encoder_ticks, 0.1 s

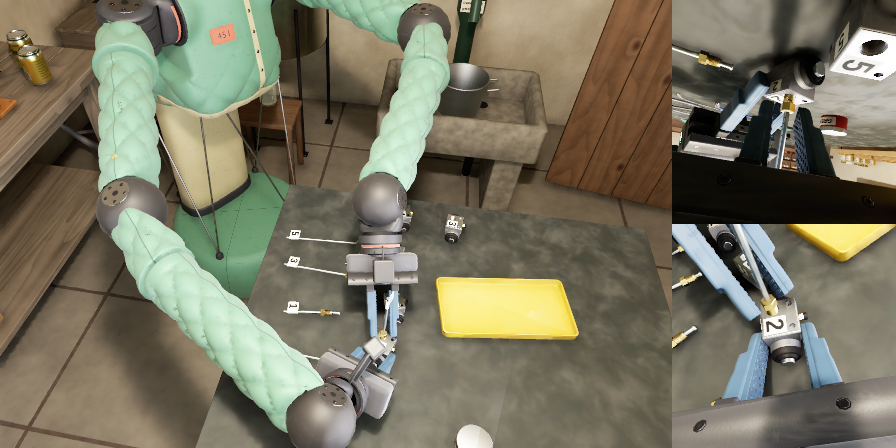R joints 79 36 -69 38 130 -103 83, 989 -407 26, -21 81 -55, 97 24 0, 32. L joints 94 -4 -98 62 73 -41 32, 974 -378 58, 53 -52 -67, 70 71 1, 20. Torso joints 508. Camera 1232 -761 786, -47 50 -73, 72 69 0
2952,2462,1259,2481,3523,878,2997,32,3115,2003,937,2748,2877,1583,2411,20,508

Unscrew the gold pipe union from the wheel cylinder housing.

2952,2462,1259,2483,3522,880,2996,1,3079,2014,998,2719,3008,1597,2152,20,508
